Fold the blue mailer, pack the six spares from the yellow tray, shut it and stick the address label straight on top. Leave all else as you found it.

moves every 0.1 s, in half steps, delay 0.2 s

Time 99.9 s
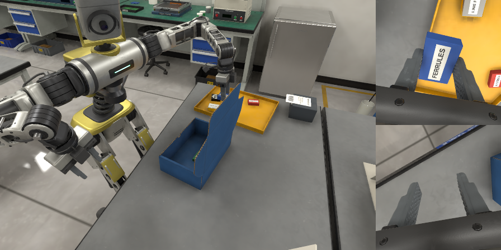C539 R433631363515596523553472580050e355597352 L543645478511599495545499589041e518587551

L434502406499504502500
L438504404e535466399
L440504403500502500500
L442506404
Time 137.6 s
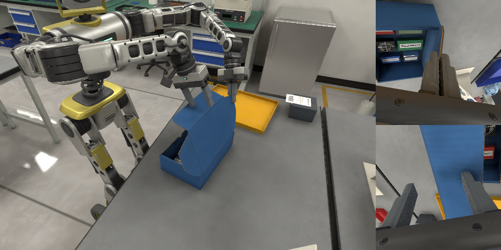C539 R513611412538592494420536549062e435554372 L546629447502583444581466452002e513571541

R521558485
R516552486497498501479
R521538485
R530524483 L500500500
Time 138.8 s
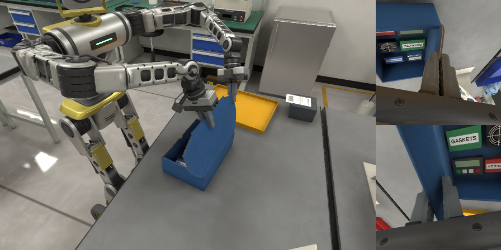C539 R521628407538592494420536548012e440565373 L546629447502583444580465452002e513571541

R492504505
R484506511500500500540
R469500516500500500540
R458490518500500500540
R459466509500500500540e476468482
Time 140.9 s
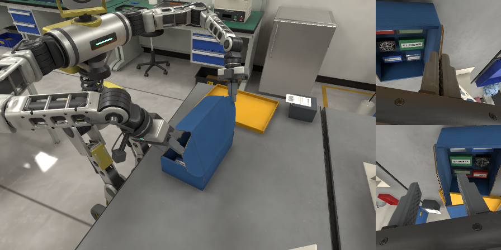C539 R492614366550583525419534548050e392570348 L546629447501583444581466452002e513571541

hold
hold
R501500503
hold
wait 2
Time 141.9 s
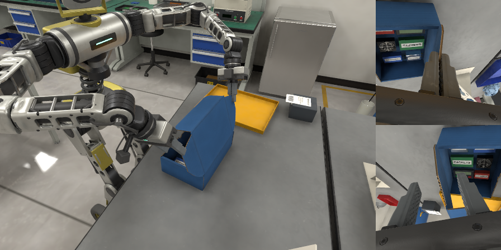C539 R495619368550583525419534548050e394571348 L546629447502583444581466452002e513571541

R521532511499500497460
R508512503498500499460
R501502498500500500482
hold
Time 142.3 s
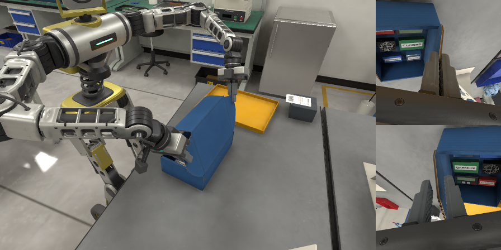C539 R502629371550583525419535547007e403575350 L546629447501583444581466452002e513571541

R500500500
R499500502501506498500 L499502502498496499500
R490504508508528495500 L491506506492472505500
R482508514515552491500 L482512510485446509500
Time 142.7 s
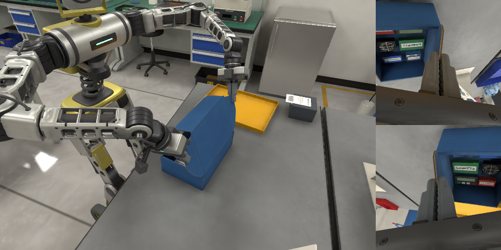C539 R501629371550583525419534548002e403575350 L546629447502583444581466452002e513571541

R477510521519562488500 L473512509482438510500
R481510523519560488500e465524495 L471512505483440513500e490500520
R487510525520558491500e477548499 L471512501483442513500e490526520
R488510526520558491500e488560504 L471512498483442513500e495552516
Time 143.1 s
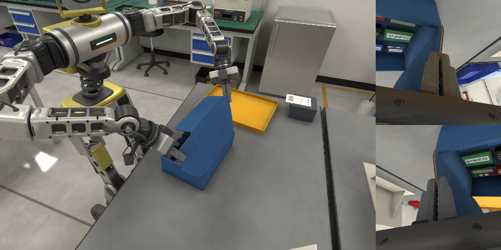C539 R498631374563577513444532576002e396575349 L542631449519577439594467488002e510571548

R492510528520560491500e503554507 L470510495483440513500e497554501
R495508530521562489500 L469510490480438513500
R499508532522566488500 L470510484480434513500
R505506534522566488500 L471508479478434512500
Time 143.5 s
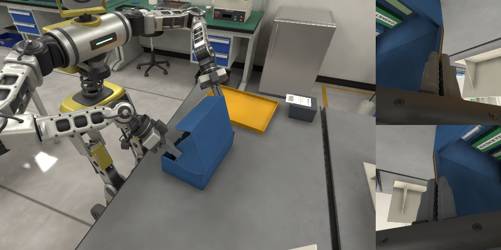C539 R495633380570571494485523596002e393586349 L536632448539571441591477533002e509579551

R509504534522566488500 L474508477478434512500
R511506535521566485500 L475508475476434511500e521542418
R508510533516558482500e566548542 L476512478475442506500
R502516527506544475500e543546537 L476518485475456494500
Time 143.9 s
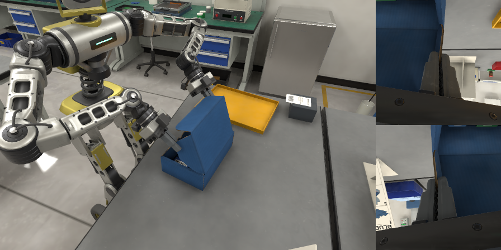C539 R496634386569567473528509596002e403596354 L530633445557567453570490571002e512588541

R492526524499530468500e517548532 L475528494475470484500
R486536522491520461500e498556529 L474538500472480473500
R484534518490512468500e492546524 L476536504475488475500
R491518511493504484500 L486522503489494488500
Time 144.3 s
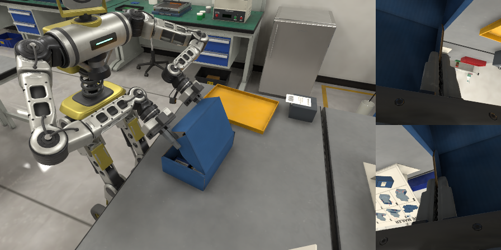C539 R496638392569553451561493579002e413607362 L525638442576553462541506591002e513598528

L497508501498498499500
hold
R502502501
R502502501500500500511
hold
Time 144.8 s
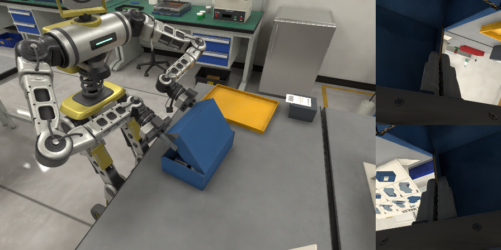C539 R494641394573542447562490578002e412613365 L522641442582542461538511592002e510605526

hold
hold
R487494509
R465480525
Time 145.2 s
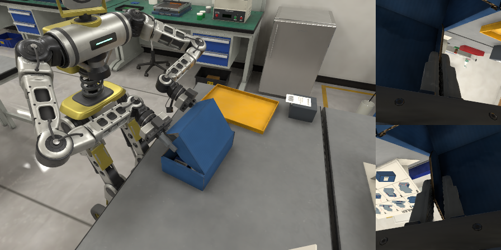C539 R494641394573542447562490577013e412613365 L522641442582542461538511592002e510605526

R443468542
R431462549e505510508
R438468542507500511500e512504507
R465480523520500536500e518494505
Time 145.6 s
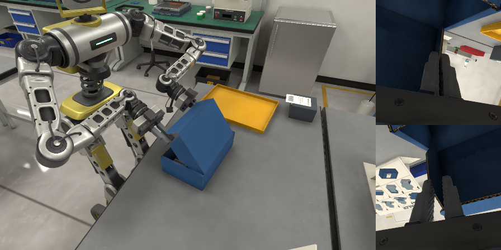C539 R487638399573542447562490578013e411615365 L522641442582542461538511592002e510605527

R486488508531500555500e524486503
R495488504535500560500e532480506
R498476506529490556500e534456491
R504462505516466543500e521420466
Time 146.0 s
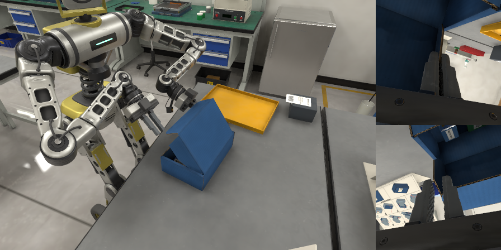C539 R479633405558569456564494577013e414614366 L522641442582542461538511592002e510605527

R510452504509448531500e504400453
R514452504507442526500e498416466
R519454507506440525540e502444482
R524456508506440525540e508458491
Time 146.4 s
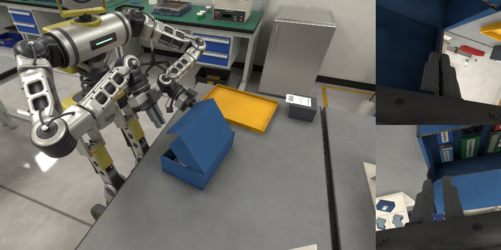C539 R480624405543588478542502591013e419599361 L522641442582542461538511592002e510605526

R529458506506440525540e521466504
R532462506506440525536e532470513
R536468506506440525500e537468516
R540476504504440524500
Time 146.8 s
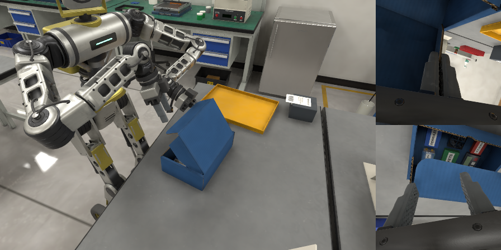C539 R485615407531595498499502600071e421589359 L522641442582542461538511592002e510605526

R543486503504440524500e549462531
R546498503504440524500e550462536
R545508500504440524500e553462543
R543520499504440524500e555468551
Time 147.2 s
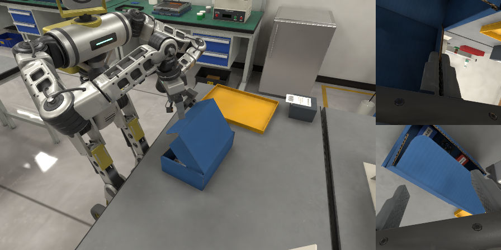C539 R494610408511599512457494590085e430582364 L522641442582542461538511592002e510605526

R540526497504442524500e559476563
R540528497504442524500e559476575 Le498494499
R531526496503452518500e548482570
R517514496502474508500e529490540
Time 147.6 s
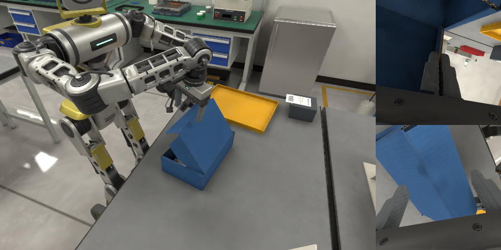C539 R503614408486598515425480563085e442575375 L522641442582542461538511592002e510605526

hold
hold
hold
R503500499
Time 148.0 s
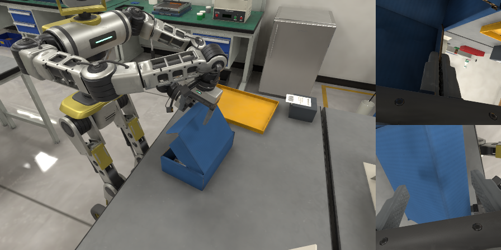C539 R506617407478597513417474549085e448572384 L522641442582542461538511592002e510604527

R501502498
R493528503
R485558505500502500488
R485558505
R491538504
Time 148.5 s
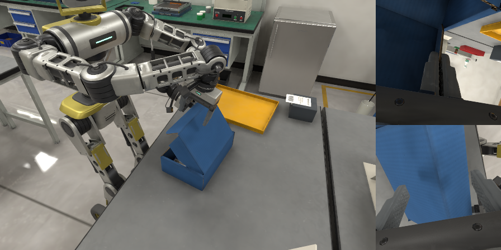C539 R505619408478597513417474549085e448574383 L522641442582542461538511592002e510604526

R496518502
L500502500502500501511
hold
L500502500
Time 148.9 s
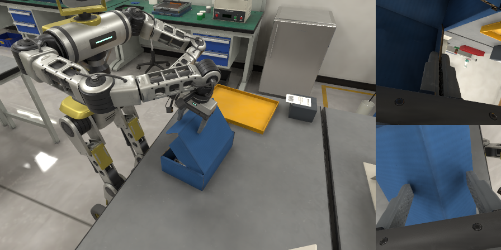C539 R503628408478597513417474550073e446579381 L522641442582542461538511592002e510604526

hold
L497498501
L475486510
R500502500498500499500 L447472521500502500500
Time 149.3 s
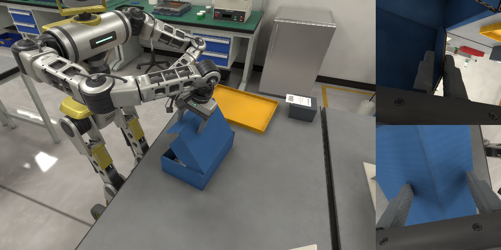C539 R503628408478597513417474550073e446579381 L522641442582543461538510592013e510604526

R503508499491500487500 L429464531e498506499
R504512498484500473491 L425464536501500503500e498508492
R504516498481500467500 L448474526514500523500e503496492
R501518498480500464486 L475486513528500546500e510478492
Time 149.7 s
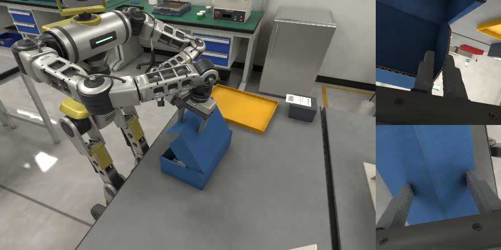C539 R504629408484598509416482551073e445579380 L511636447581543461539511592013e510605527

R493526503479500466500 L492488505535498557500e518466490
R484532507481500467497 L497486505536502558521
R479540511481500467500 L509482515533524542500
R478546512479502466500 L526482530526548523500
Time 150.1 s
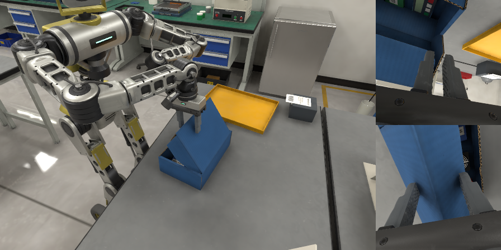C539 R503633409510599493415512551053e439580372 L506632450563573472536504593018e511602525

R478550512477502465500 L535484541522562514500
R481552512479500466500e489526495 L537486542520566513500
R485552509481500469500e493528500 L538486541519566512500
R489548507485500474517e497530505 L537484542520566510500
